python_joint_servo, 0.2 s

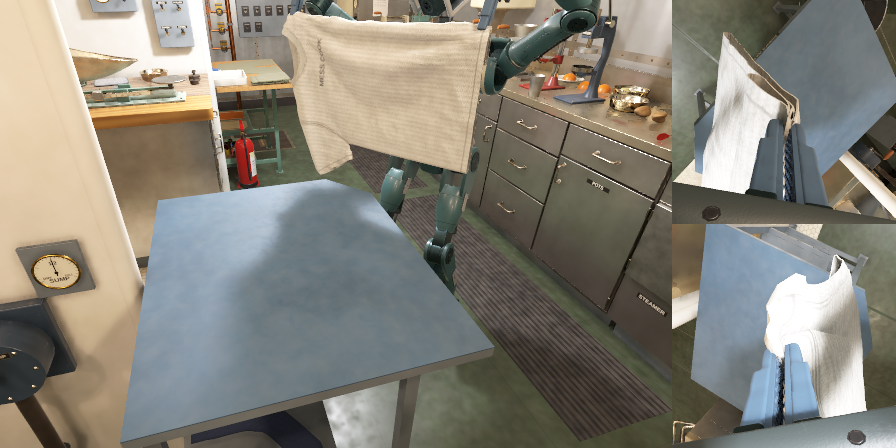R joints 143 49 -100 81 -72 107 -57, 457 -310 1382, 39 0 -92, -92 -1 -39, 4. L joints 150 50 -108 83 -68 103 -57, 449 311 1382, 40 0 -92, 92 0 40, 4. Torso joints 444. Base. Camera 1512 728 1490, -66 -54 -52, -64 77 0
right.servo_j([2.504, 0.857, -1.737, 1.418, -1.256, 1.862, -1.002])
right.gripper.move(0.004)
left.servo_j([2.618, 0.865, -1.883, 1.455, -1.189, 1.801, -0.997])
left.gripper.move(0.004)
torso.move(0.444)
base.move(0.000, 0.000, 0.000)

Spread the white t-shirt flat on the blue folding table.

right.servo_j([2.505, 0.856, -1.737, 1.418, -1.257, 1.863, -1.002])
right.gripper.move(0.006)
left.servo_j([2.619, 0.865, -1.883, 1.455, -1.189, 1.802, -0.999])
left.gripper.move(0.000)
base.move(0.002, 0.028, -0.030)
